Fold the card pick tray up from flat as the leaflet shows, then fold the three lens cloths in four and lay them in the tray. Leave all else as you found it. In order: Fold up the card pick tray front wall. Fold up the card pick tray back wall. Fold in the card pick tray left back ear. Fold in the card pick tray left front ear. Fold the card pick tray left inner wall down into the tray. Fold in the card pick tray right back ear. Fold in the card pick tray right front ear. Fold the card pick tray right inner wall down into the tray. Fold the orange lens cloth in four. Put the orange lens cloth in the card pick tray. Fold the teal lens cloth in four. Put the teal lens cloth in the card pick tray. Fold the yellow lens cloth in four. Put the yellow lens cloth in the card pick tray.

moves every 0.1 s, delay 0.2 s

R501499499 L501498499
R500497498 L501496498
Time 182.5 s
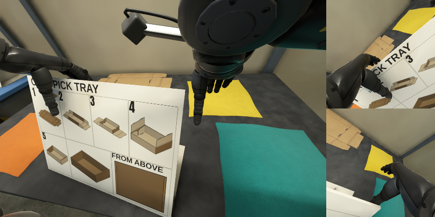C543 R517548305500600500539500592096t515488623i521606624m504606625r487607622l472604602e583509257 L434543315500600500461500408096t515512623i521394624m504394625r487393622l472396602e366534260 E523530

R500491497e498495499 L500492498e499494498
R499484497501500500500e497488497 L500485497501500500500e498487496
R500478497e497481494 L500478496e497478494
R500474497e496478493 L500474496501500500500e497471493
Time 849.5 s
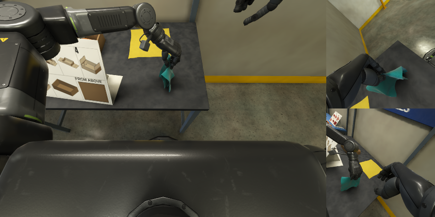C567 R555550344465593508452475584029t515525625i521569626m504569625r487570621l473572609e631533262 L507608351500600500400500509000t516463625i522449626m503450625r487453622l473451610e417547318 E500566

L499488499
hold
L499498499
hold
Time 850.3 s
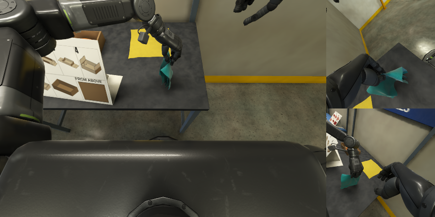C567 R555550344465593508452475584029t515525625i521569626m504569625r487570621l473572609e631533262 L507602351500600500400500509000t516463625i522449626m503450625r487453622l473451610e417544318 E500566

hold
hold
hold
hold
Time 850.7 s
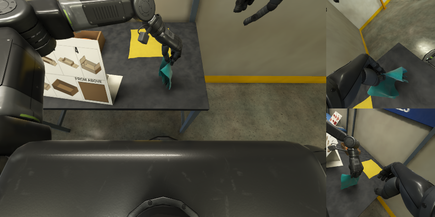C567 R555550344465593508452475584029t515525625i521569626m504569625r487570621l473572609e631533262 L507602351500600500400500509000t516463625i522449626m503450625r487453622l473451610e417544318 E500566

hold
hold
hold
hold
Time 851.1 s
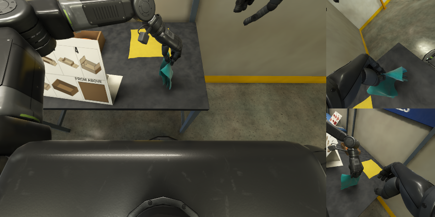C567 R555550344465593508452475584029t515525625i521569626m504569625r487570621l473572609e631533262 L507602351500600500400500509000t516463625i522449626m503450625r487453622l473451610e417544318 E500566

hold
hold
hold
hold
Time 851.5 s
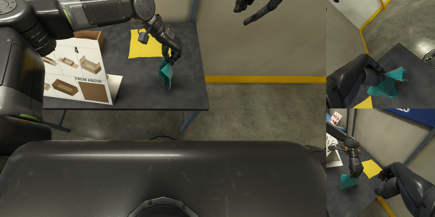C567 R555550344465593508452475584029t515525625i521569626m504569625r487570621l473572609e631533262 L507602351500600500400500509000t516463625i522449626m503450625r487453622l473451610e417544318 E500566

hold
hold
hold
hold
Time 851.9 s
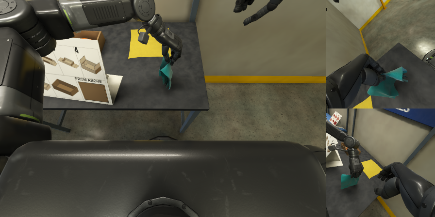C567 R555550344465593508452475584029t515525625i521569626m504569625r487570621l473572609e631533262 L507602351500600500400500509000t516463625i522449626m503450625r487453622l473451610e417544318 E500566

hold
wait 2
L497483501500499500500
L495466502e496482497
L493455503e497475497
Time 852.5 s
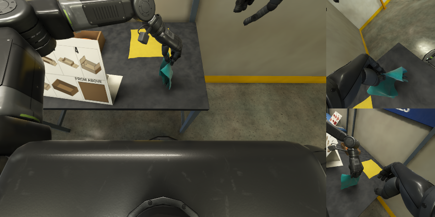C567 R555550344465593508452475584029t515525625i521569626m504569625r487570621l473572609e631533262 L507602351500600500400500509000t516463625i522449626m503450625r487453622l473451610e417544318 E500566

L492455502500499500500
L492456502
L493455502
L493456503500499500500
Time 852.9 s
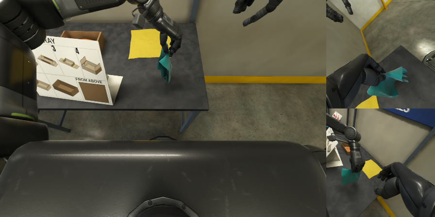C567 R555551345465593508452475584029t515525625i521569626m504569625r487570621l473572609e631533262 L505589353500600500400500508000t516463625i522449626m503450625r487453622l473451610e415537317 E500566

L493455503e502478496
L493456502e502478495
L493455502500499500500e503478495
L493455502e505480496
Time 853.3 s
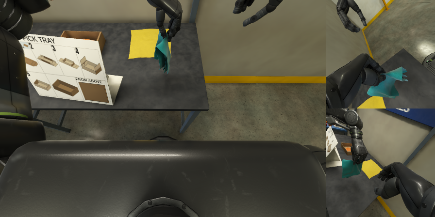C567 R555551345465593508452475584029t515525625i521569626m504569625r487570621l473572609e631533262 L502572354500600500400500507000t516463625i522449626m503450625r487453622l473451610e415530315 E500566

L492455503e506481496
L492457502e507482496
L493456502500499500500e509481496
L493456502e510481495
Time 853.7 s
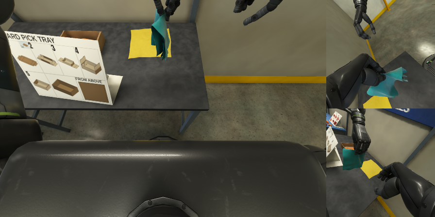C567 R555550344465593508452475584029t515525625i521569626m504569625r487570621l473572609e631533263 L500555355500600500400500506000t516463625i522449626m503450625r487453622l473451610e416522314 E500566

L493458502e511481495
L495472501e508488497
L497487500
hold
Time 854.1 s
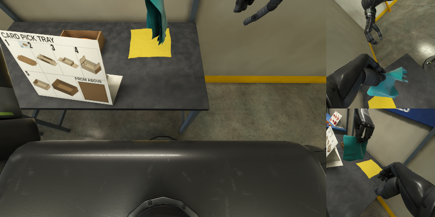C567 R555550344465593508452475584029t515525625i521569626m504569625r487570621l473572609e631533262 L498538357500600499400500505000t516463625i522449626m503450625r487453622l473451610e420514312 E500566

hold
hold
L499499498 B501501500
B502506500
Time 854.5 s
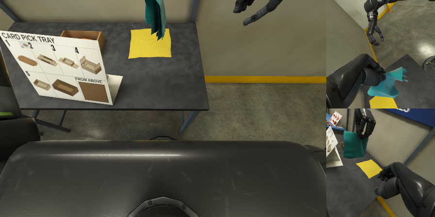C567 R555551345465593508452475584029t515525625i521569626m504569625r487570621l473572609e631533262 L497536357500600499400500505000t516463625i522449626m503450625r487453622l473451610e421513312 E500566

B505514500
B508522500
B512530500
B515537499
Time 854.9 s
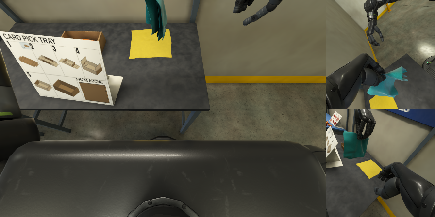C567 R554551345465593509453474584029t515525625i521569626m504569625r487570621l473572609e630533263 L497536357499600500400499505000t516463625i522449626m503450625r487453622l473451610e419513312 E500566

B517544499
B519549499
B521554500
B523559500
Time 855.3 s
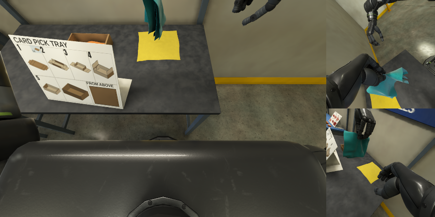C567 R554551345465593508452475584029t515525625i521569626m504569625r487570621l473572609e631533263 L496536357500600500400500505000t516463625i522449626m503450625r487453622l473451610e419513312 E500566

B524563500
B526566499
B527567499
B527569499
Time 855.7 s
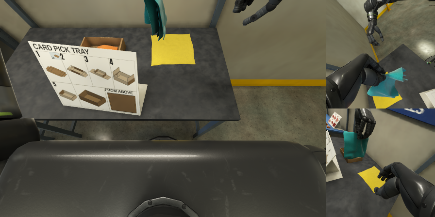C567 R554551345465593508452475584029t515525625i521569626m504569625r487570621l473572609e630533263 L497536357500600500400500505000t516463625i522449626m503450625r487453622l473451610e419513312 E500566

B526569499
B526568499
B526565500
B525563500
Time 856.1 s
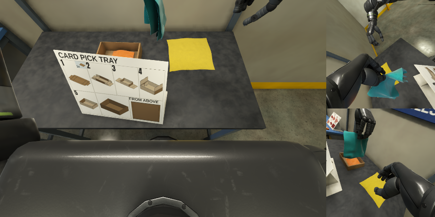C567 R555551344465593508452475584029t515525625i521569626m504569625r487570621l473572609e631533262 L497536357500600499400500505000t516463625i522449626m503450625r487453622l473451610e420513311 E500566

B523559499
B521554499
B519550499
B517543500
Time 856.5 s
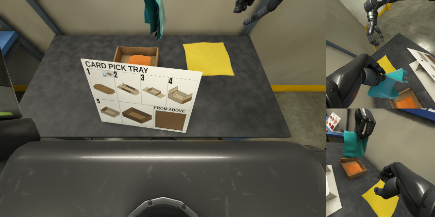C567 R555551344466594508452475584029t515525625i521569626m504569625r487570621l473572609e632533262 L497536357500600499400500505000t516463625i522449626m503450625r487453622l473451610e421513311 E500566

B514537500
B512530500
B509523499
B506514500
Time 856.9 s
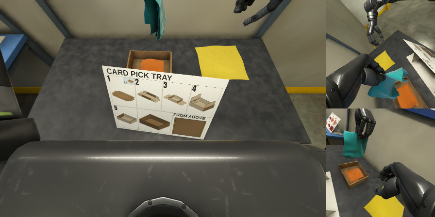C567 R555550344466594508452475584029t515525625i521569626m504569625r487570621l473572609e632533262 L497536357500600499400500505000t516463625i522449626m503450625r487453622l473451610e421513311 E500566

B502507500
hold
hold
hold
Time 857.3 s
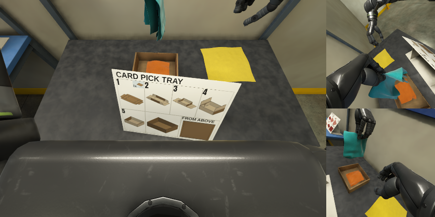C567 R555551344466594508452475584029t515525625i521569626m504569625r487570621l473572609e633533262 L497536357500600499400500505000t516463625i522449626m503450625r487453622l473451610e422513311 E500566

hold
hold
hold
hold
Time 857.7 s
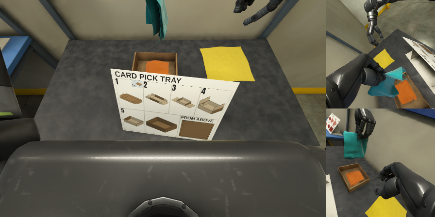C567 R555551345465593508452475584029t515525625i521569626m504569625r487570621l473572609e631533263 L497536357500600500400500505000t516463625i522449626m503450625r487453622l473451610e420513312 E500566

hold
hold
hold
hold
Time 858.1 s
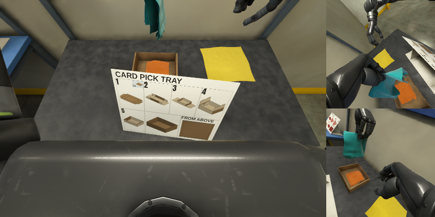C567 R555551344465593508452475584029t515525625i521569626m504569625r487570621l473572609e631533262 L497536357500600499400500505000t516463625i522449626m503450625r487453622l473451610e421513312 E500566

hold
L498499499
hold
hold
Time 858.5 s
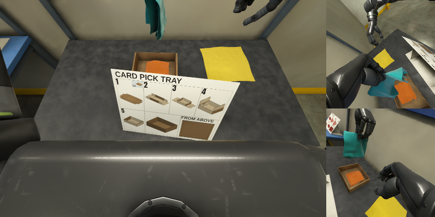C567 R555551344465593508452475584029t515525625i521569626m504569625r487570621l473572609e631533262 L497536357500600499400500505000t516463625i522449626m503450625r487453622l473451610e421513312 E500566

hold
hold
hold
hold
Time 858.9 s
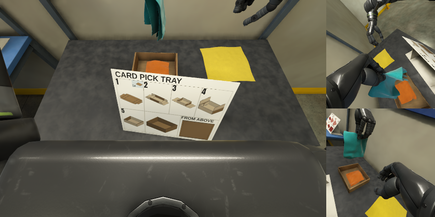C567 R555551344465593508452475584029t515525625i521569626m504569625r487570621l473572609e631533263 L497536357500600499400500505000t516463625i522449626m503450625r487453622l473451610e420513312 E500566

hold
hold
hold
hold
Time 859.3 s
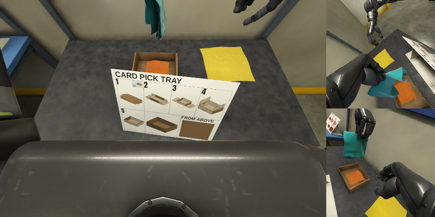C567 R555551344465593508452475584029t515525625i521569626m504569625r487570621l473572609e631533262 L497536357500600499400500505000t516463625i522449626m503450625r487453622l473451610e420513312 E500566

hold
hold
hold
hold
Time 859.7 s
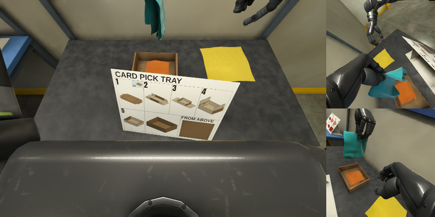C567 R555551344465593508452475584029t515525625i521569626m504569625r487570621l473572609e631533262 L497536357500600499400500505000t516463625i522449626m503450625r487453622l473451610e420513312 E500566

hold
L490515505
L481531511
L475542516500499500500
L475541516e483522502
L475542516e484520500
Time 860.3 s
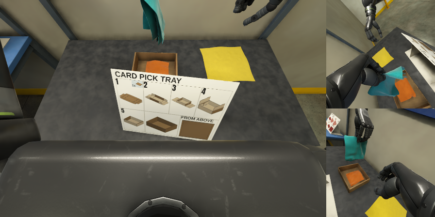C567 R555551345465593508452475584029t515525625i521569626m504569625r487570621l473572609e631533263 L493543360500600499400500505000t516463625i522449626m503450625r487453622l473451610e418517313 E500566

L477542514
L483544509
L488547505
L491549502
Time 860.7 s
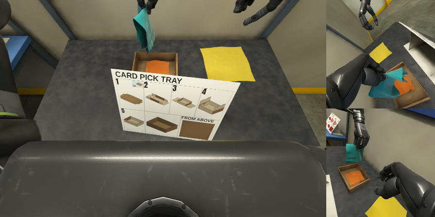C567 R555551344465593508452475584029t515525625i521569626m504569625r487570621l473572609e631533262 L484560366500600499400500504000t516463625i522449626m503450625r487453622l473451610e412525313 E500566

L492549501501499500500e490522500
L493548501e492522500
L493546501e494521500
L493539500500500501500e497519501
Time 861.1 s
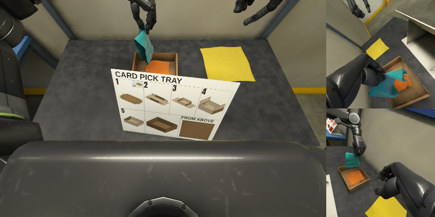C567 R555551344465593508452475584029t515525625i521569626m504569625r487570621l473572609e631533262 L481579367500600500400500504000t516463625i522449626m503450625r487453622l473451610e408535313 E500566

L494528500e499512501
L494524499500500502500e499509500
L494520499501500503500
L492518499501500503500
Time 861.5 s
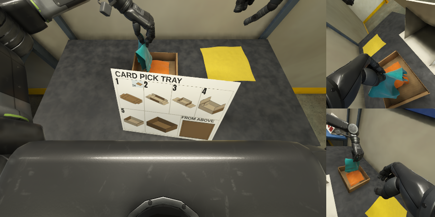C567 R555550344465593508452475584029t515525625i521569626m504569625r487570621l473572609e631533262 L479593368499600500400499504000t516463625i522449626m503450625r487453622l473451610e406542313 E500566

L491515499500500503500
L489514500500500504500
L489513500500500504500
L492511499500500504500
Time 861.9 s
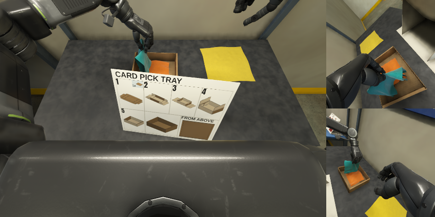C567 R555551344465593508452475584029t515525625i521569626m504569625r487570621l473572609e631533262 L476600368494600500400494504000t516463625i522449626m503450625r487453622l473451610e405545313 E500566

L495509499500500503500
L497507499501500503500
L497507499
hold
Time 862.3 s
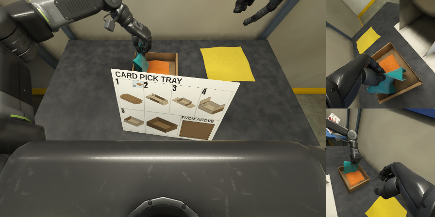C567 R555551344465593508452475584029t515525625i521569626m504569625r487570621l473572609e631533262 L474605368490599500401490504000t516463625i522449626m503450625r487453622l473451610e406546313 E500566

L498501499500500501500
L499499499
hold
hold
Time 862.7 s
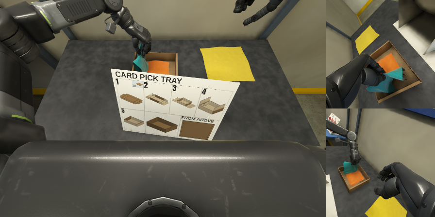C567 R555551344465593508452475584029t515525625i521569626m504569625r487570621l473572609e632533262 L473607368488599501401488504000t516463625i522449626m503450625r487453622l473451610e406546313 E500566

hold
hold
L500499498
hold
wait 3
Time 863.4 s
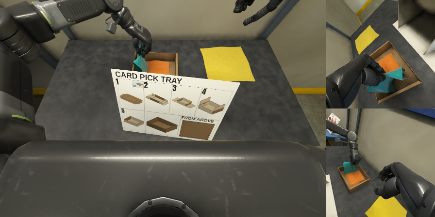C567 R555551344465593508452475584029t515525625i521569626m504569625r487570621l473572609e631533262 L473607368487599501401487504000t516463625i522449626m503450625r487453622l473451610e406546313 E500566

hold
hold
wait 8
L502503499
L505507500500500501500
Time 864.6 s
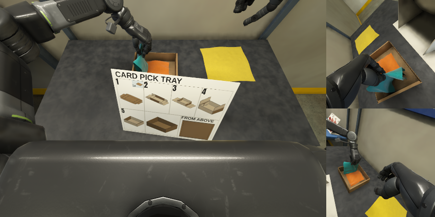C567 R555551344465593508452475584029t515525625i521569626m504569625r487570621l473572609e631533262 L473607368487599501401487504000t516463625i522449626m503450625r487453622l473451610e406546313 E500566

L508510500500500502500
L509510500500501503500e512499505
L510510499500501503500
L510510499
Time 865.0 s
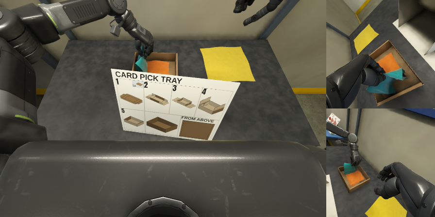C567 R555551344465593508452475584029t515525625i521569626m504569625r487570621l473572609e632533262 L476610368486599500401486504000t516463625i522449626m503450625r487453622l473451610e408547314 E500566

L511510498500500502500
L511511498501500503500
L511511498501500503500
L512512498
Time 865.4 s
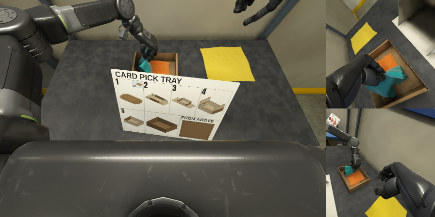C567 R555551344465593508452475584029t515525625i521569626m504569625r487570621l473572609e631533262 L480614368483598500402483505000t516463625i522449626m503450625r487453622l473451610e412548316 E500566

L512512499500500502500
L512512499500500503500
L513511498
L513511498
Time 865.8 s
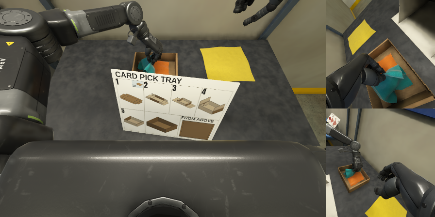C567 R555551344465593508452475584029t515525625i521569626m504569625r487570621l473572609e631533262 L484619368479598501402479504000t516463625i522449626m503450625r487453622l473451610e417550318 E500566

L512512498501500501500
L511512498
L507507499
hold
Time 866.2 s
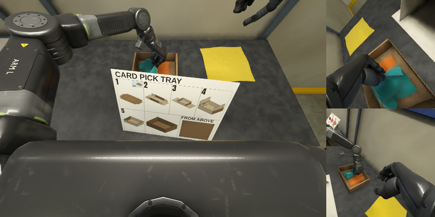C567 R555551344465593508452475584029t515525625i521569626m504569625r487570621l473572609e631533262 L489624367477597501403477504000t516463625i522449626m503450625r487453622l473451610e422552319 E500566

hold
L499499499500500500500
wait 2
L500499499
L502500499
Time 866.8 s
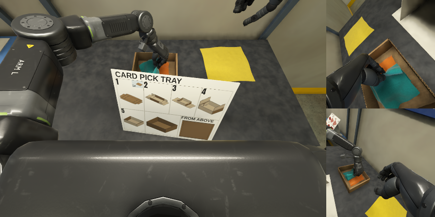C567 R555551344465593508452475584029t515525625i521569626m504569625r487570621l473572609e631533262 L491625368477597501403477504000t516463625i522449626m503450625r487453622l473451610e424553320 E500566

L504501499
L505502499500500501500e509498502
L505502499
L506501499
